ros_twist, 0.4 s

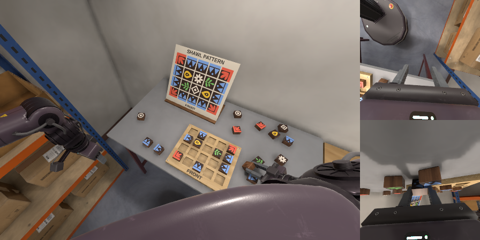R 238 -404 837, 74 34 -57, -42 91 0, 39. L 434 242 944, 0 0 -100, 59 80 0, 60. Base. Camera 124 -22 1517, 56 -17 -81, -28 -96 0

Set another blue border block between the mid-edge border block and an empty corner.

right_twist: {linear: {x: -0.005, y: -0.012, z: 0.098}, angular: {x: -0.05, y: 0.12, z: 0.06}}
right_gripper: {position: 0.029}
left_twist: {linear: {x: 0.000, y: 0.000, z: 0.000}, angular: {x: 0.00, y: 0.00, z: 0.00}}
left_gripper: {position: 0.060}
cmd_vel: {linear: {x: 0.000, y: 0.000}, angular: {z: 0.000}}
